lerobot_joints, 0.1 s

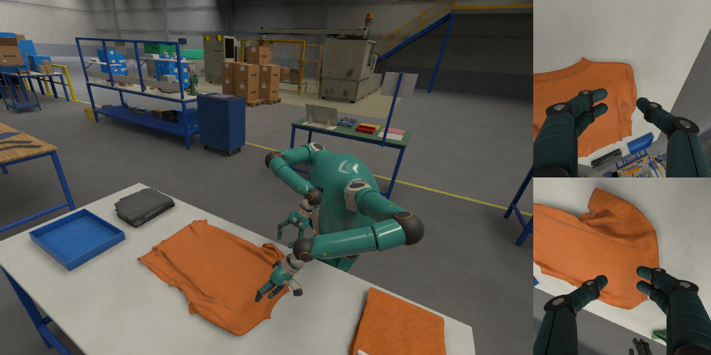R joints 115 0 -80 92 73 -91 -29, 328 202 167, 44 1 -90, -74 56 -36, 40, tips 0 -29 145, 12 28 147, -12 28 147. L joints 89 106 -93 109 96 -41 -127, 484 456 168, 48 -10 -87, 77 53 36, 40, tips 0 29 146, 12 -28 147, -12 -28 147. Torso joints 471. Base. Camera 646 1022 909, -23 -86 -45, -97 23 5
{"right_j1.pos": 115.2, "right_j2.pos": 0.2, "right_j3.pos": -79.7, "right_j4.pos": 92.1, "right_j5.pos": 73.5, "right_j6.pos": -91.0, "right_j7.pos": -29.2, "right_grip.pos": 32, "right_thumb_x.pos": 0.0, "right_thumb_y.pos": -29.1, "right_thumb_z.pos": 145.4, "right_index_x.pos": 11.5, "right_index_y.pos": 27.7, "right_index_z.pos": 146.6, "right_middle_x.pos": -11.5, "right_middle_y.pos": 27.9, "right_middle_z.pos": 146.6, "left_j1.pos": 89.4, "left_j2.pos": 105.9, "left_j3.pos": -92.8, "left_j4.pos": 108.6, "left_j5.pos": 96.2, "left_j6.pos": -41.3, "left_j7.pos": -127.2, "left_grip.pos": 32, "left_thumb_x.pos": 0.0, "left_thumb_y.pos": 28.7, "left_thumb_z.pos": 145.7, "left_index_x.pos": 11.5, "left_index_y.pos": -28.3, "left_index_z.pos": 147.0, "left_middle_x.pos": -11.5, "left_middle_y.pos": -28.1, "left_middle_z.pos": 146.8, "t1.pos": 470.7, "forward.pos": 0.0, "left.pos": 0.0, "turn_left.pos": 0.0}

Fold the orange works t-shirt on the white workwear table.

{"right_j1.pos": 114.6, "right_j2.pos": 6.2, "right_j3.pos": -79.2, "right_j4.pos": 96.7, "right_j5.pos": 74.0, "right_j6.pos": -90.4, "right_j7.pos": -24.8, "right_grip.pos": 32, "right_thumb_x.pos": 0.0, "right_thumb_y.pos": -29.2, "right_thumb_z.pos": 145.3, "right_index_x.pos": 11.5, "right_index_y.pos": 27.8, "right_index_z.pos": 146.5, "right_middle_x.pos": -11.5, "right_middle_y.pos": 28.0, "right_middle_z.pos": 146.6, "left_j1.pos": 91.2, "left_j2.pos": 106.6, "left_j3.pos": -91.5, "left_j4.pos": 110.4, "left_j5.pos": 96.4, "left_j6.pos": -45.5, "left_j7.pos": -118.7, "left_grip.pos": 32, "left_thumb_x.pos": 0.0, "left_thumb_y.pos": 28.1, "left_thumb_z.pos": 145.6, "left_index_x.pos": 11.5, "left_index_y.pos": -28.4, "left_index_z.pos": 146.9, "left_middle_x.pos": -11.5, "left_middle_y.pos": -28.5, "left_middle_z.pos": 146.7, "t1.pos": 470.8, "forward.pos": 0.0, "left.pos": -0.1, "turn_left.pos": 0.0}
